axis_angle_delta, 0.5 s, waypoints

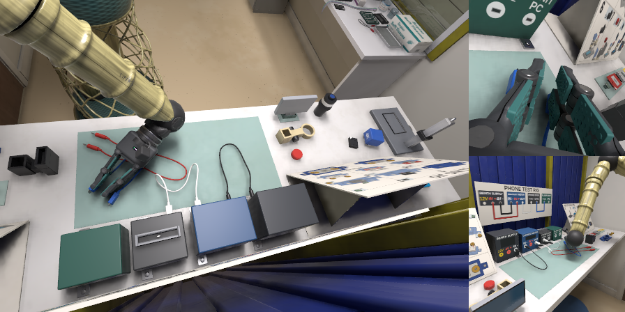R 700 -389 840, 5 -93 -35, -92 -19 36, 17. Base. Camera 980 -389 1426, -17 45 -88, 73 65 20

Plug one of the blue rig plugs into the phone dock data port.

position: -2.8 -0.7 -0.4; rotation: -0.01 0.03 -1.00 5.8
base: 0.0 0.0 0.0
